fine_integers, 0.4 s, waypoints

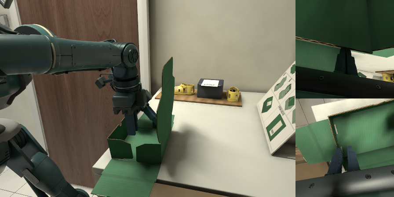R 495 0 99, 4 8 -100, 1 100 8, 13. L 525 192 37, 64 0 -76, 1 100 0, 1. Base. Camera 671 -523 382, -23 92 -33, 97 23 -3
49524,0,9907,130,30960,1194,1316,52523,19153,3700,91,24413,35,99,0,0,0

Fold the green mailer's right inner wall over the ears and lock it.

50774,-9759,10030,387,29814,4139,0,52432,19097,3150,152,24602,62,0,-3,-3,1
